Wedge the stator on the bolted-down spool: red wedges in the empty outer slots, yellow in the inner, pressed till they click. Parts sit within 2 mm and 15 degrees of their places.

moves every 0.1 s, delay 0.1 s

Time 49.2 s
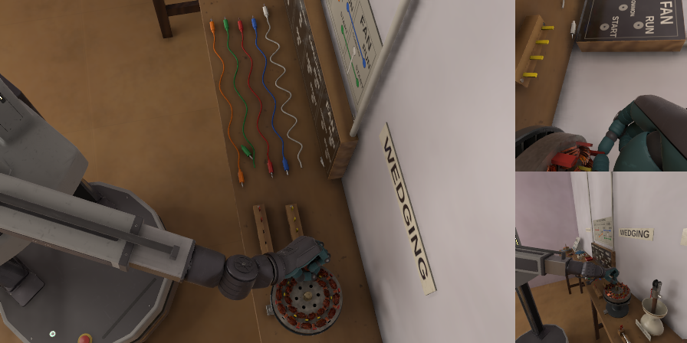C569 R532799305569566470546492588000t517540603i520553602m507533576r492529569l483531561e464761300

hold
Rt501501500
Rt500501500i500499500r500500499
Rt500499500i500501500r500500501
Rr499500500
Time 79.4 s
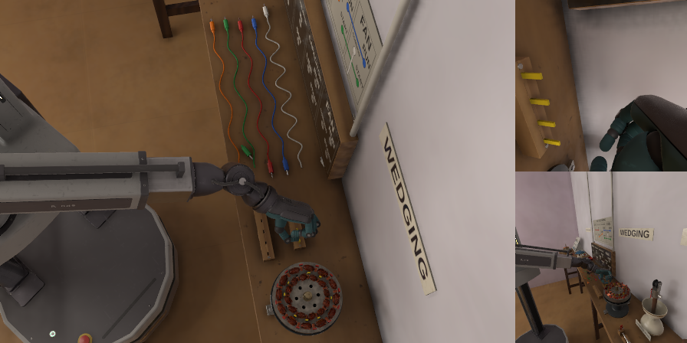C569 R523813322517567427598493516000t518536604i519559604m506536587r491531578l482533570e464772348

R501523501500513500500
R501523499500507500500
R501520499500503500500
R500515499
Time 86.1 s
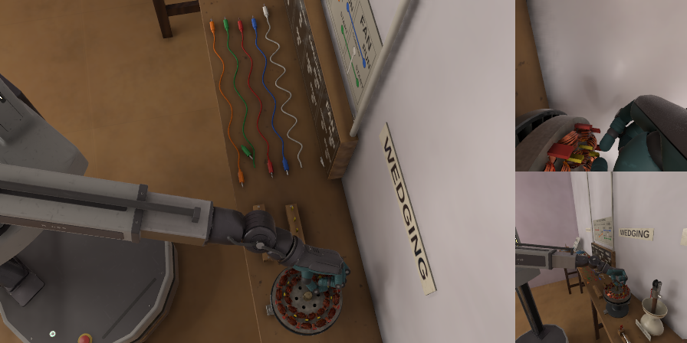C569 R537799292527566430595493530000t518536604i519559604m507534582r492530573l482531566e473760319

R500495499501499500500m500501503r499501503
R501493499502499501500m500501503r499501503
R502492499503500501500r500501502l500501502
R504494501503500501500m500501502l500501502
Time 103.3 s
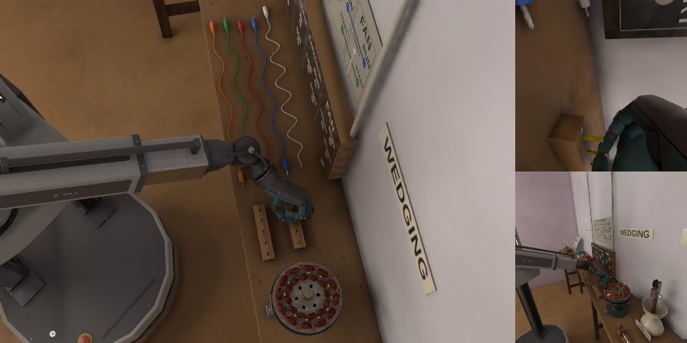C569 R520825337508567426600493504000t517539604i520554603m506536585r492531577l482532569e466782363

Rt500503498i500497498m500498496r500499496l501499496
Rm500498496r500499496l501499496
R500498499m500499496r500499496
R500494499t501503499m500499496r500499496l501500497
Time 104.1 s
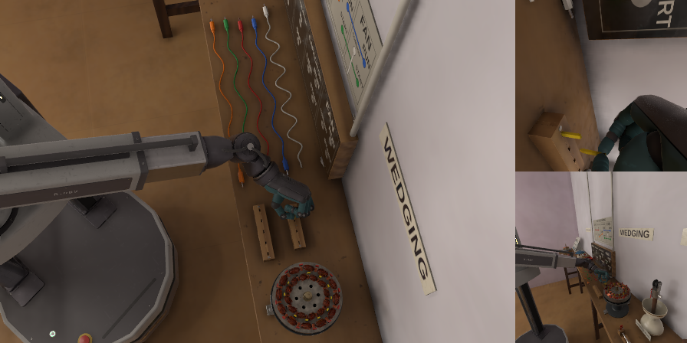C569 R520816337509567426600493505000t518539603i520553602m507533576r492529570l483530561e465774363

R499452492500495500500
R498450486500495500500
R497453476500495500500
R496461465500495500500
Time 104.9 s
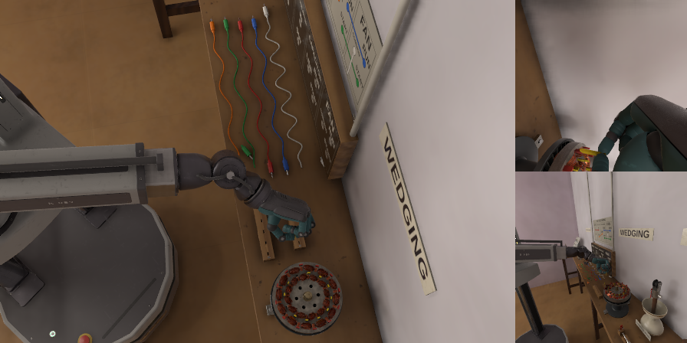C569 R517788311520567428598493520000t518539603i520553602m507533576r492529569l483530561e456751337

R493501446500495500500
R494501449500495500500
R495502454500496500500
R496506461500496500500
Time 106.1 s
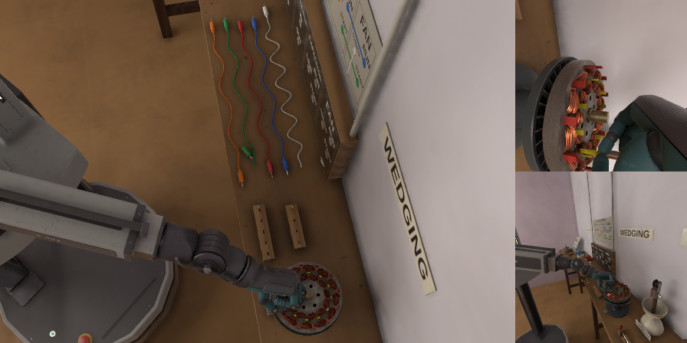C569 R514795281527566430595493530000t518539603i520553602m507533576r492529569l483530561e450757310

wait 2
R500500498
R500502498
R500503498
R500503498
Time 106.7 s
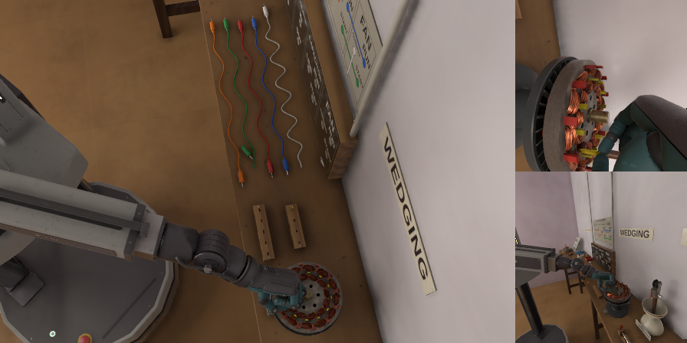C569 R514796281527566430595493530000t518539603i520553602m507533576r492529569l483530561e451757310

R500502498
R500502499
R500502499
R500502499
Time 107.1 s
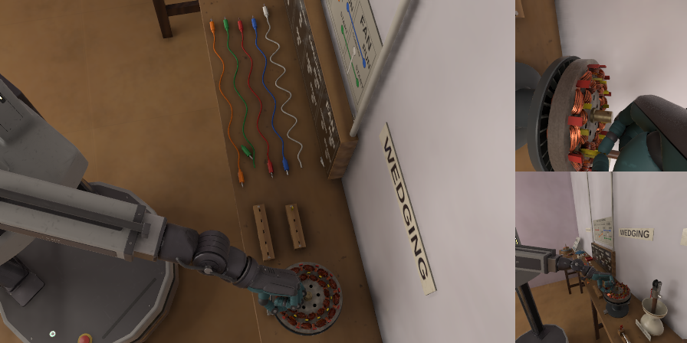C569 R514797281527566430595493530000t518539603i520553602m507533576r492529569l483530561e451758310

R500503498
R500503498
R500503499
R500503499
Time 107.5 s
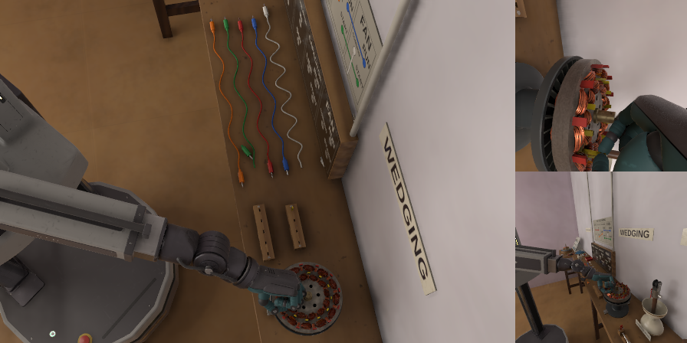C569 R514798281527566430595493530000t518539603i520553602m507533576r492529569l483530561e451759310

hold
hold
hold
hold
Ri500498499
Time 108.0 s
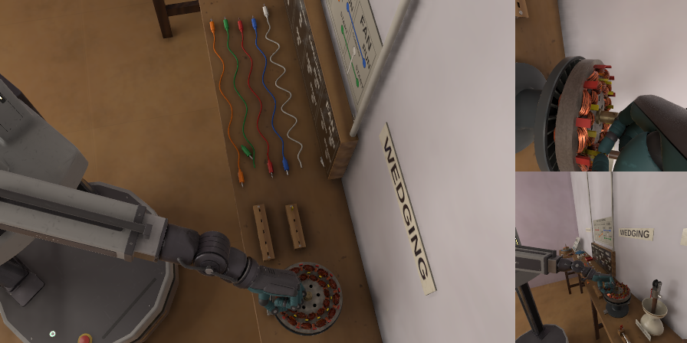C569 R514798281527566430595493530000t518539603i520553602m507533576r492529569l483530561e451759310

Rt500501500i500499500r500500499
Rt500499500i500501500r500499500
Rr499500500
Rt500499500i500501500r500500499
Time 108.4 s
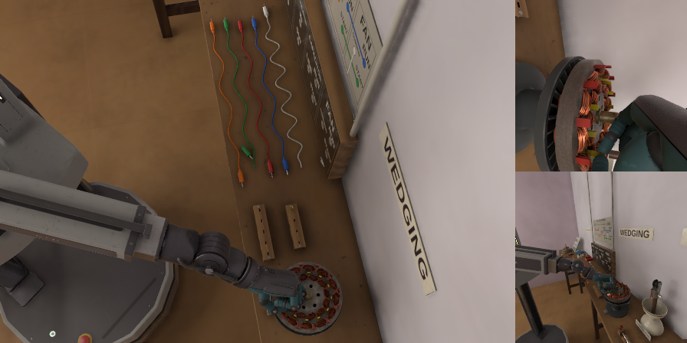C569 R514798281527566430595493530000t518538604i520554603m507533576r492529569l483530561e451759310

Rt500498500i500501500r500500499
Rt500496501i499503501
Rt500497500
Rt500499500i499504501m500501503r500501503l500500502
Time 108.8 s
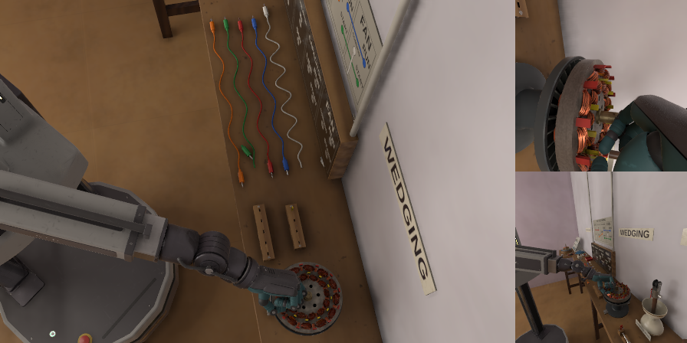C569 R514798281527566430595493530000t518535604i519556603m507533576r492529569l483530561e451759310

Rt500501500m500502505l499501506
Rt500502500m500503505r499501503l500501505
R500497499502500498500m500501503r499501503
R500494499503500496500m500501503r499501503l500501502
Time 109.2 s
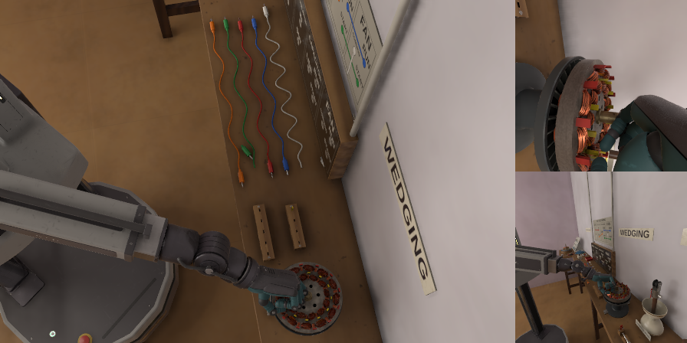C569 R514798281528567431595492530000t518536604i519559604m507536581r492530573l482531566e451759310

R501491499505500495500r500501503l500501502
R503492500506500495500m500501503r500501503l500501502
R505495501506500494500l500501502
R507499502506500494500l500501503
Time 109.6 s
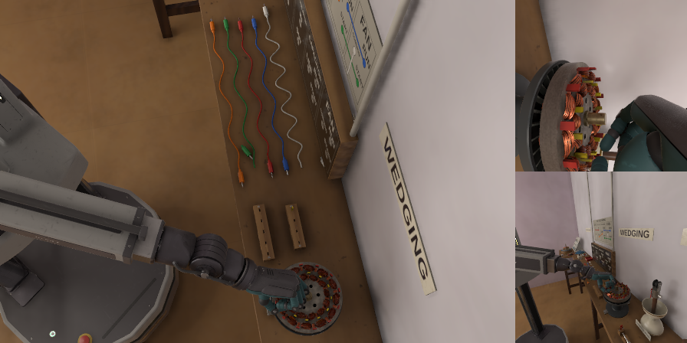C569 R515795282533569436594482529000t518537604i519559604m507536584r491531577l482532568e449758309

R504504501505500495500m500500502r500500501l500500503
R501507499504500496500l500500501
R499508498503499497500l500500501
R499508498
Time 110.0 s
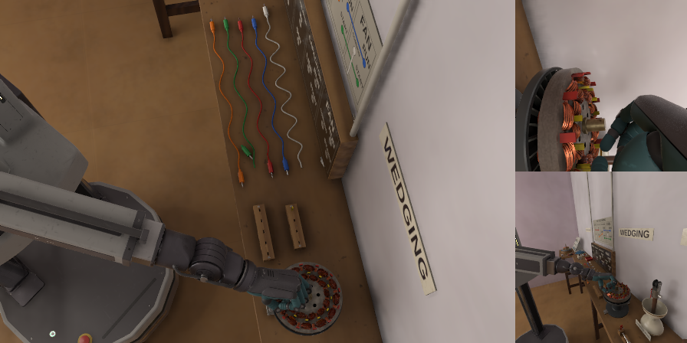C569 R516797283537571440593475528000t517537604i519559604m507536586r491531578l482532570e449760308

R499508498500500500500
R499509498t502498502
R499508498t503496504
Rt505495505
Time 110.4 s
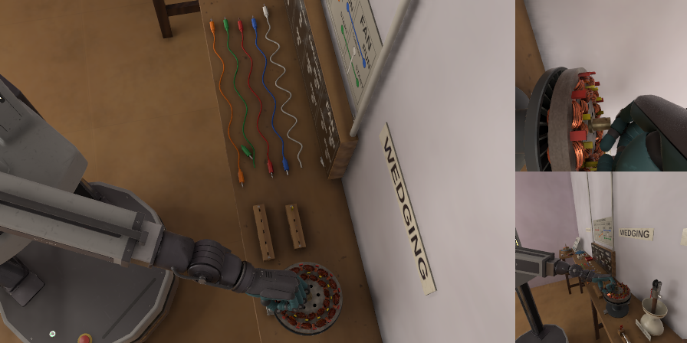C569 R516799283538571440593475528000t514540600i519559604m507536586r491531578l482532570e448762308

R501505497t506494506
Rt507493507
R501504497t508492507
R502499497t509492507
R503492500t509491507
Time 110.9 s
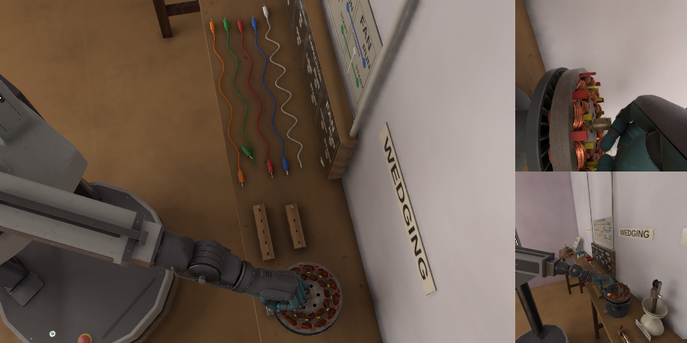C569 R516798283537571441593475528000t515539601i519559604m507536586r491531578l482532570e449762308

R504484511500501500500t508492506
R505479526499502501500t506494505
R504484541498504502500t498501500
R503492550497505503500t495505497
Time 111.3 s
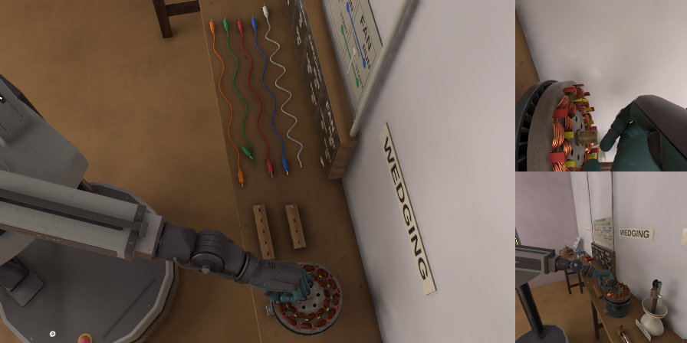C569 R517793289536571440593476527001t523531608i519559604m507536586r491531578l482532570e450757313

R502498554497506503500t495505496
R502499555498506503500
R502500554498506504500
R501503554497505504500
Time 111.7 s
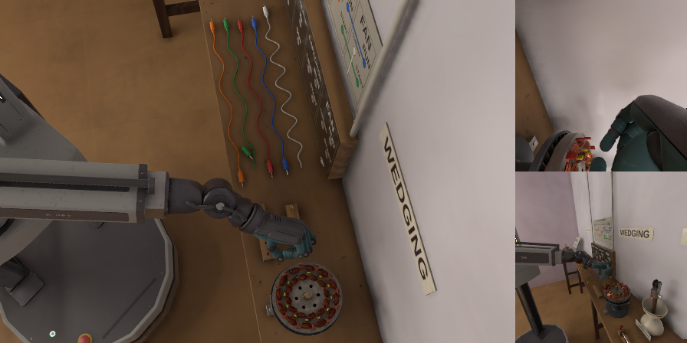C569 R518791314526570434596482519000t518536604i519559604m507536586r491531578l482532570e455754340

R502510552497505504500
R502519549498506504500
R502531540498506504500
R501540530498505504500
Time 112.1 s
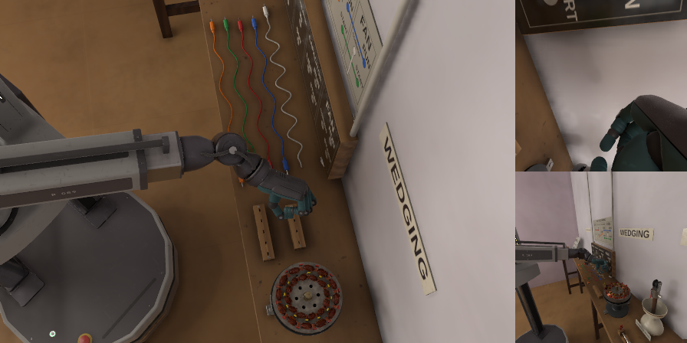C569 R518795333518569430598487512000t518536604i519559604m507536586r491531578l482532570e459757356

R501542518498505503500
R501540510499504503500
R501536504500503502500
R500531501
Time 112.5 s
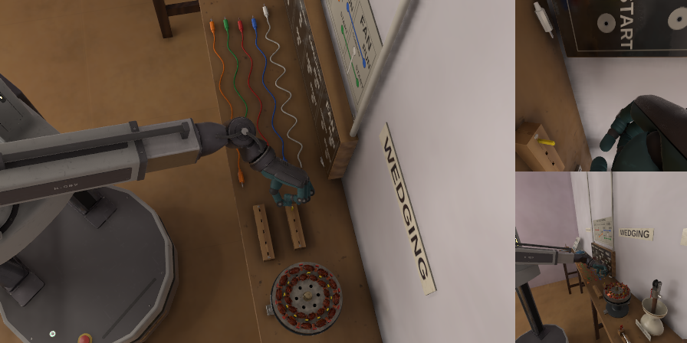C569 R519814343509567426600492505000t518536604i519559604m507536586r491531578l482532570e464774368

R500524500500500501500
R500519499
R500513499
R500508499
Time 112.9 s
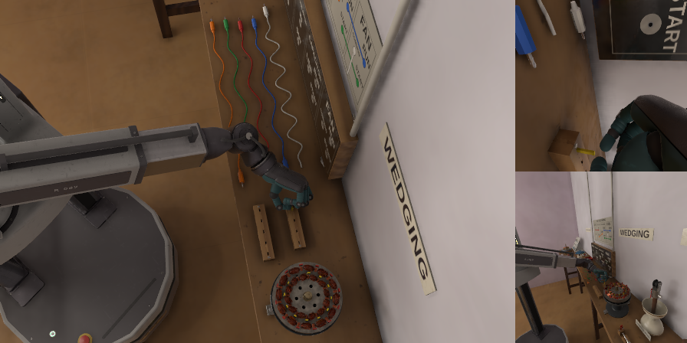C569 R519824343508566426600493504000t518536604i519559604m507536586r491531578l482532570e465782369

hold
hold
hold
Rt499502500i500497500
R501500498t500503500i501496499
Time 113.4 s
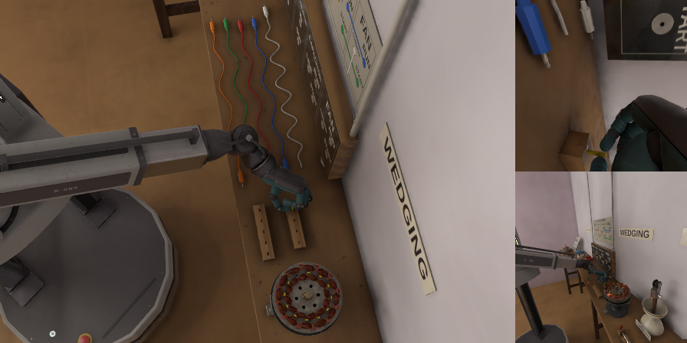C569 R519825344508567426600493505000t518536604i519559604m507536586r491531578l482532570e465782369

Rt500503500i501496499
Rt500503500i501496499
hold
Rt500501499i499500500
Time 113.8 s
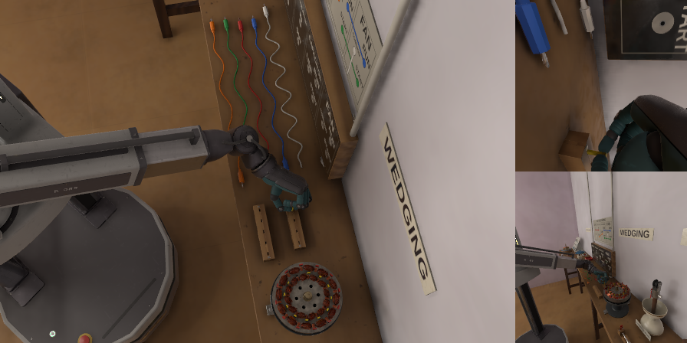C569 R519825343508567426600493505000t518539605i520554603m507536586r491531578l482532570e465782369

Rt500500498i500498499m500499499r500500498l501500499
Rt500501498i500497498m500498496r500499496l501499496
Rt501502498i501496498
Rm500498496r500499496l501499496
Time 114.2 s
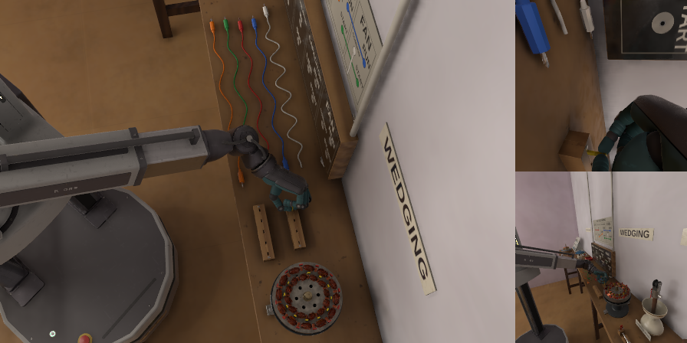C569 R519825343508567426600493505000t517539603i520553602m507535584r492531576l482532568e465782369

R500497499t500503499m500498496r500499496l501499496
R500493499t500504499m500499496r500499496
R500486499500499500500m500499496r500499496l501500497
R500478498500496500500m500500497r500499496
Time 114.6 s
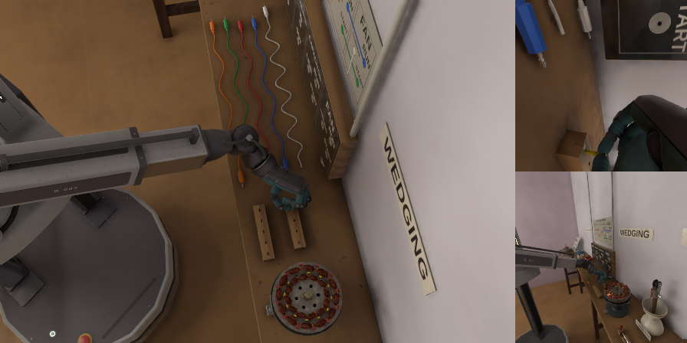C569 R519823343508567426600493505000t518539604i520553602m507533579r492530572l483531563e465780369

R499474498500491500500
R498475498500485500500
R498476497500482500500
R498477496500481500500
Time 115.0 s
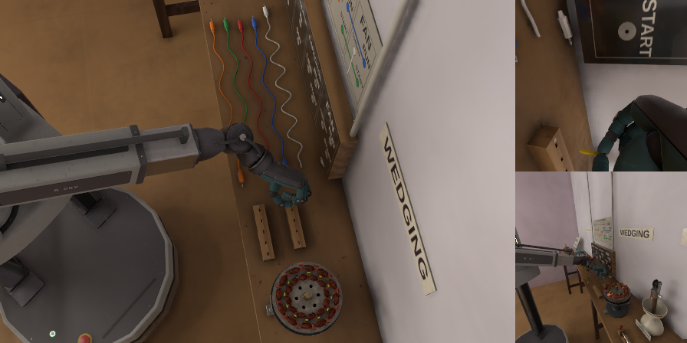C569 R519813343520567428598494521000t518540604i520553603m507533577r492529569l483531561e458771363

R498477495501480500500
R498478494501480500500
R499478492500480500500
R499478491500480500500
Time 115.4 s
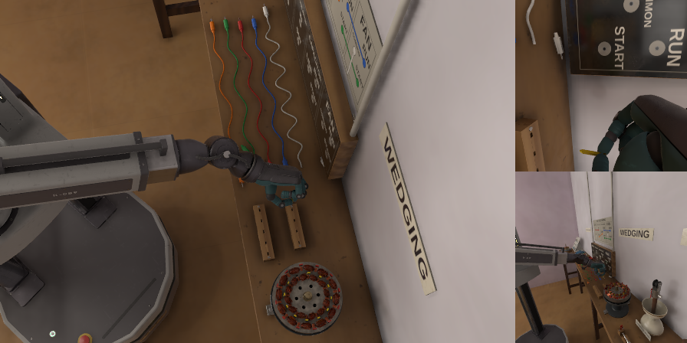C569 R519803342539567437588494547000t518540604i520553603m507533577r492529569l483531561e452762351

R500480489501481500500
R501481487501481500500
R502483485500482500500
R503484483500482499500
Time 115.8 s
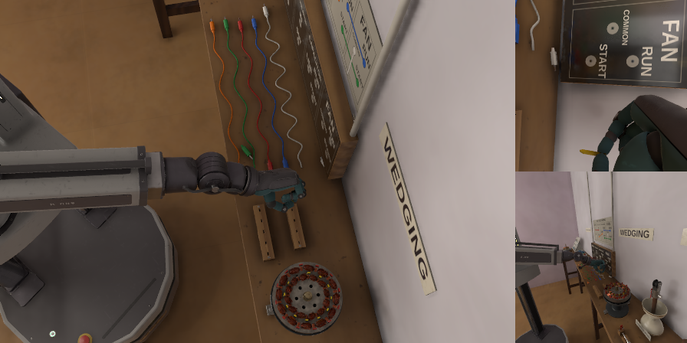C569 R519795338555567450571493570000t517540604i520553603m507533577r492529569l483531561e449755338

R502487481500481500500
R500488478500480500500
R498490477501480500500
R498493476501480499500
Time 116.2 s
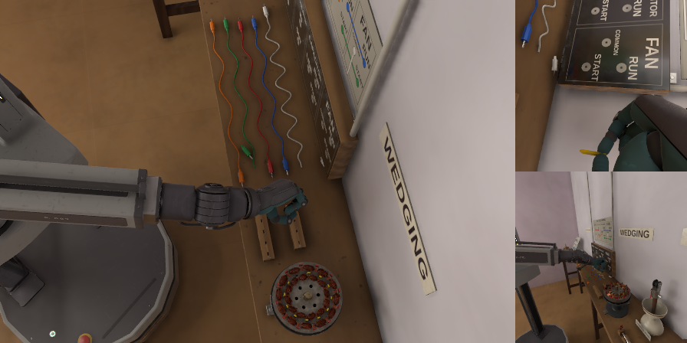C569 R520789331566567466550494586000t517540604i520553603m507533577r492529569l483531561e450751321

R500495475500480499500
R502498474500480500500
R502499473500480500500
R502500473500480500500
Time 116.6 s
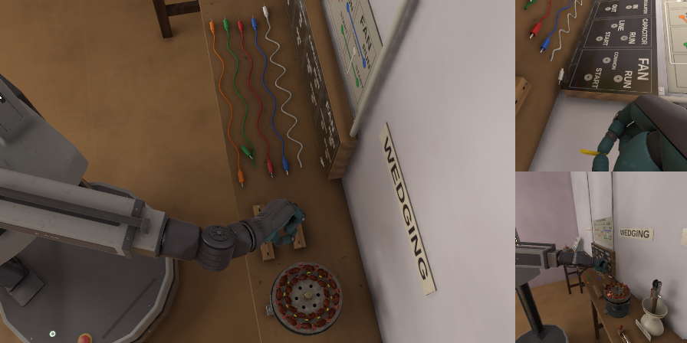C569 R520787322573566484527493596000t517540604i520553603m507533577r492529569l483531561e454751308

R502501473500480500500
R502502473500480501500
R502504474500480501500
R502506474500480501500
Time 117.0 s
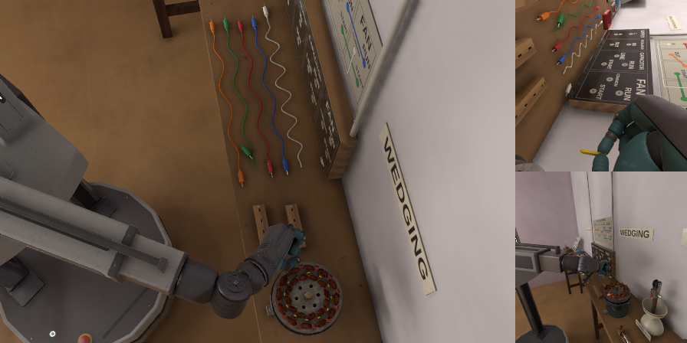C569 R520787311575565508494494600000t517540604i520553603m507533577r492529569l483531561e465752286

R502509476500482501500
R502514481500487501500
R502516487500492501500
R501513493
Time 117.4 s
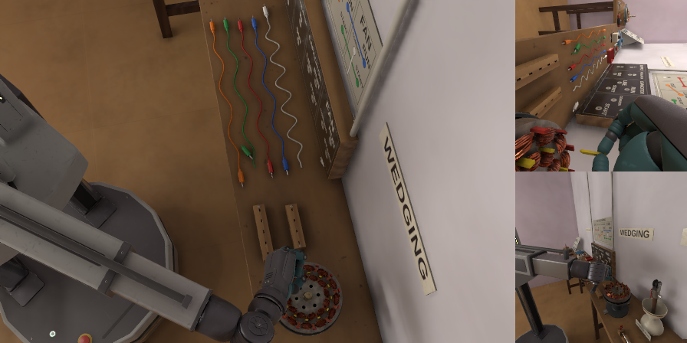C569 R521792303571565525472494596000t517540604i520553603m507533577r492529569l483531561e474756274

R500508497
R499504499
hold
hold
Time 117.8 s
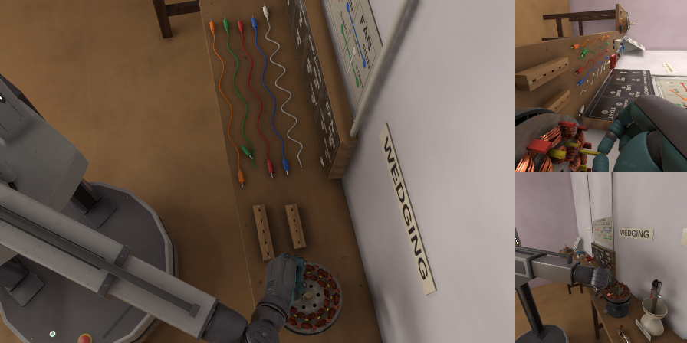C569 R521795302571566526470494595000t517540604i520553603m507533577r492529569l483531561e474758273

R500500499
R500501499
R501503499
R501504499
R500504499
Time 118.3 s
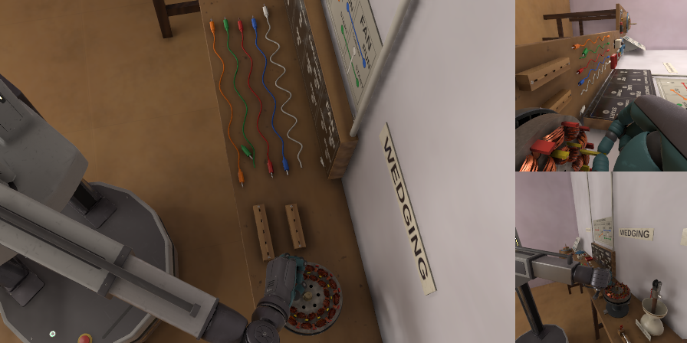C569 R521796302570566526470494595000t517540604i520553603m507533577r492529569l483531561e475759273

R499503499
R500502499
R500501499
R500501499
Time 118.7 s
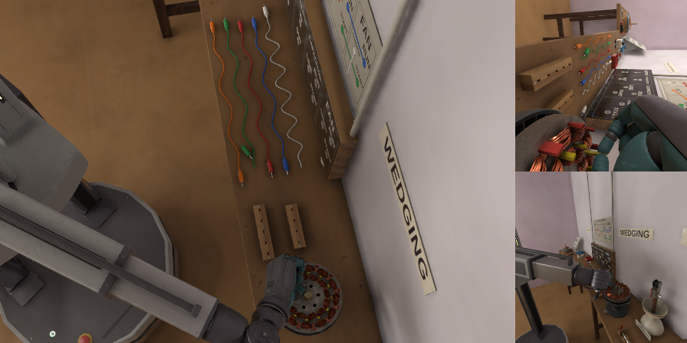C569 R521797302571566526471494595000t517540604i520553603m507533577r492529569l483531561e475760273

R500502499
R500503499
R500503499
R499502499
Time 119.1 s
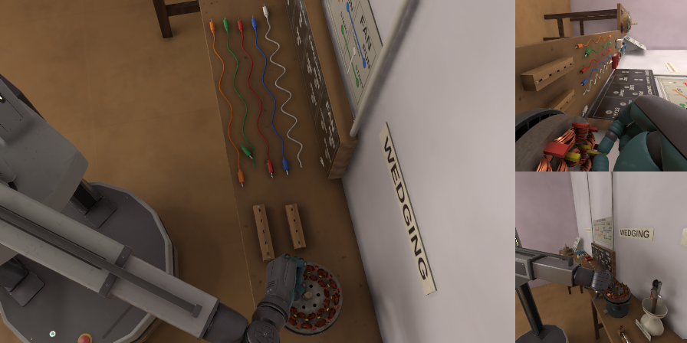C569 R521798302571566526471494595000t517540604i520553603m507533577r492529569l483531561e475761274

R499502499
hold
hold
Rt501503498m500500499r500500498
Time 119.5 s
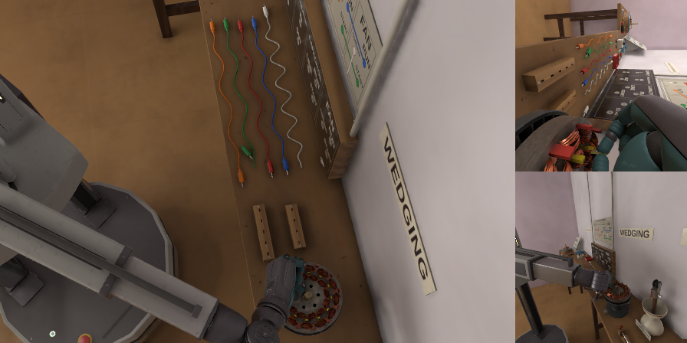C569 R521799302571566526471494595000t517540604i520553603m507533577r492529569l483531561e475761274

Rt501501499i500499499r500500499
Rt500499500i500501500m500500501r500500501
Rm500500501r500500501
Rr499500500
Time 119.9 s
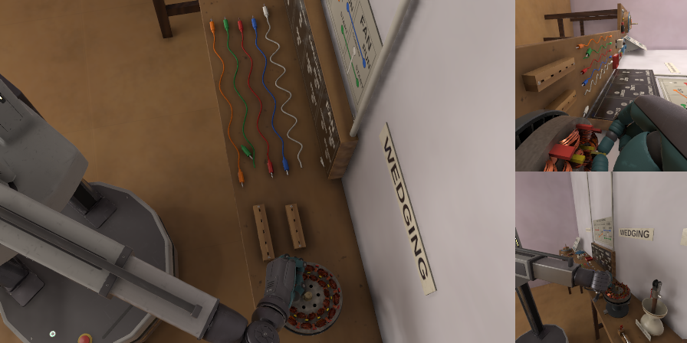C569 R521799302570566526471494595000t518539604i520554603m507533577r492529570l483531561e475761274

Rt500499500i500501500r500500499
Rt500498500i500502500
Rt500496500i500503501
Rt500497500i499504501m500500502r500500501l500500502
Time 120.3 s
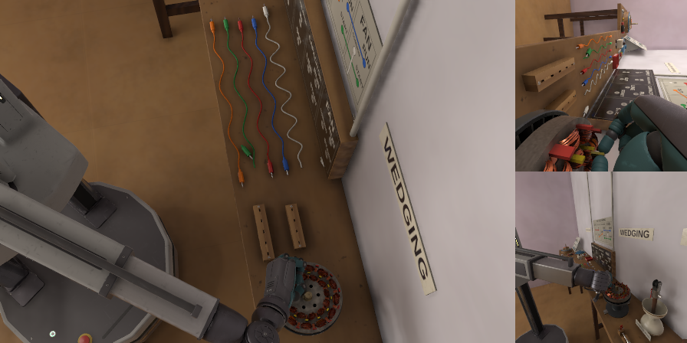C569 R521799302570566526471494595000t518536604i520556603m507533577r492529570l483531561e475761274

Rt500499500m500502506r500501503l500500504
Rt500501500m499502507l500500505
R500498498t500502500m500501503r500501503l500500505
R500495498500500501500m500501503r499501503l500500504
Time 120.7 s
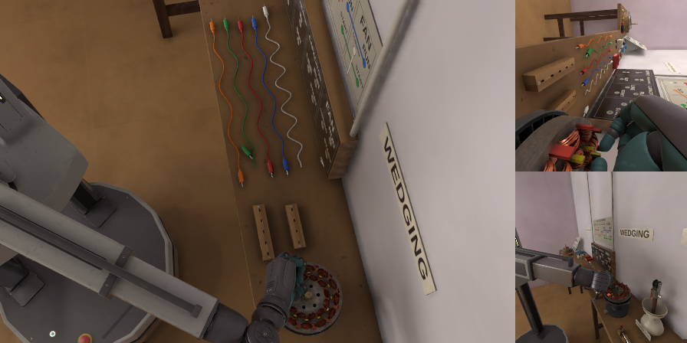C569 R521799302570566526471494595000t518536604i519559604m506535583r492530573l483531565e475761274

R500492500499500502500m500501503r499501503
R499491501499500502500r499501503l500501502
R498494503499500503500m500501502l500501502
R497498505499500503500
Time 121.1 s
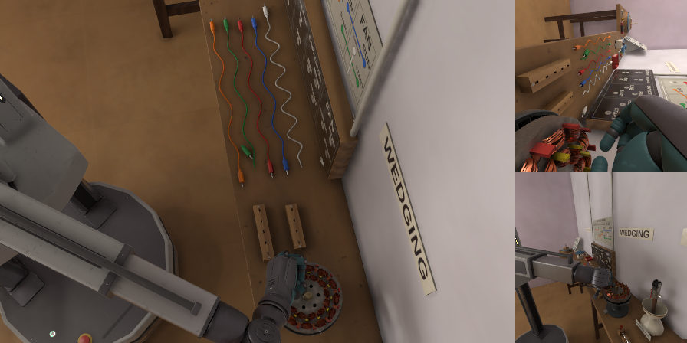C569 R521796303568569525471494595000t518537604i519559604m507536586r491531578l482531569e475757275

R497502505499499502500l500501502
R498506502499500502500
R499507499
R500507498l500501501
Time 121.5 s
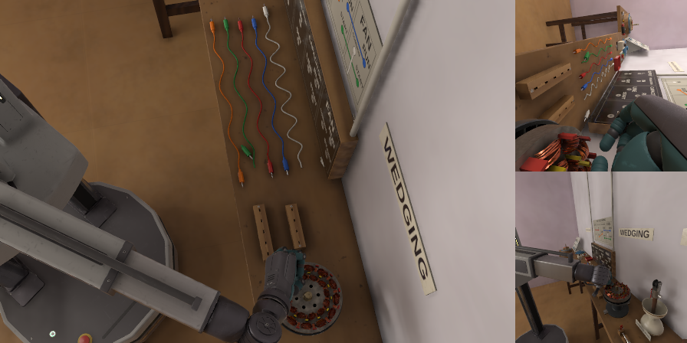C569 R520798305566571524471495596000t517537604i519559604m507536586r491532579l482532570e475758276

R501508497
R501510497
R501509497t504497503
R501507498
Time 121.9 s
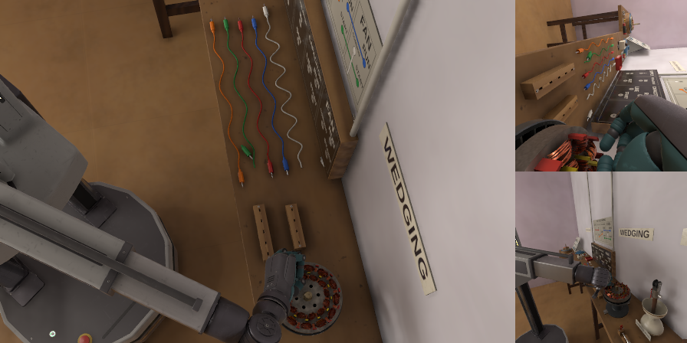C569 R520799304566571524471495596000t513539600i519559604m507536586r491532579l482532570e475759276

Rt507495505
Rt508495506
Rt509494506
Rt511494506
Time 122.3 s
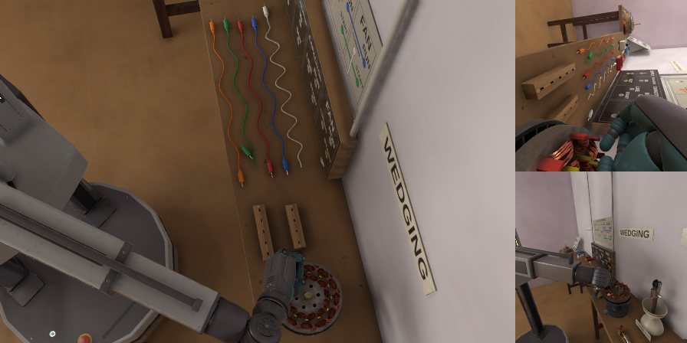C569 R520799304566571524471495596000t513539600i519559604m507536586r491532579l482532570e476759276

R501504499t512494507
R501500500t512494507
R500494501t512493507
R499488502t511493507
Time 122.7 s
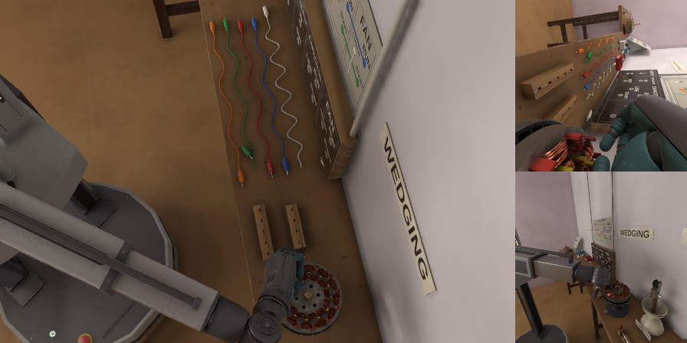C569 R520797305566571524471495596000t519536604i519559604m507536586r491532579l482532570e475758277

R499485502
R499484501t505498502
R499487501t494504497
R499492500t492505495
